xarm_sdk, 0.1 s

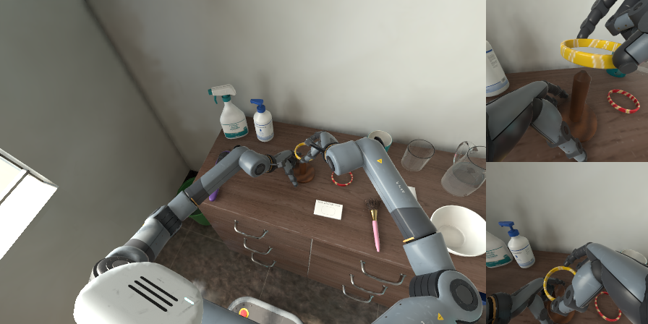R 661 -48 154, 3 58 -81, 99 -14 -6, 46, tips 17 2 123, 27 85 125, 6 45 64, -14 43 56. L 658 -13 13, -1 -60 -80, -100 -6 5, 71, tips 17 13 122, 29 -105 124, 6 -44 75, -13 -40 67. Camera 129 -158 909, 47 34 -82, 36 -92 -17
right.set_servo_cartesian([660.6, -47.6, 154.0, -175.9, -35.3, 79.7])
right.set_gripper_position(409)
right.move_thumb(17.2, 2.3, 123.5)
right.move_index(27.0, 85.1, 125.0)
right.move_middle(5.6, 45.0, 63.6)
right.move_ring(-13.6, 43.0, 56.4)
left.set_servo_cartesian([658.4, -12.9, 13.3, 176.1, -37.0, -84.4])
left.set_gripper_position(627)
left.move_thumb(16.8, 12.9, 121.9)
left.move_index(29.0, -104.9, 123.5)
left.move_middle(5.6, -43.9, 74.9)
left.move_ring(-13.1, -40.2, 67.1)

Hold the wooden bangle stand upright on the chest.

right.set_servo_cartesian([660.6, -47.2, 153.8, -176.0, -35.4, 79.7])
right.set_gripper_position(274)
right.move_thumb(19.2, 16.3, 123.6)
right.move_index(26.2, 72.5, 124.9)
right.move_middle(5.6, 45.1, 63.6)
right.move_ring(-13.5, 43.1, 56.4)
left.set_servo_cartesian([658.3, -12.5, 12.7, 176.2, -37.0, -84.3])
left.set_gripper_position(629)
left.move_thumb(16.8, 12.6, 122.0)
left.move_index(29.1, -104.9, 123.5)
left.move_middle(5.6, -43.9, 74.8)
left.move_ring(-12.9, -39.4, 67.2)
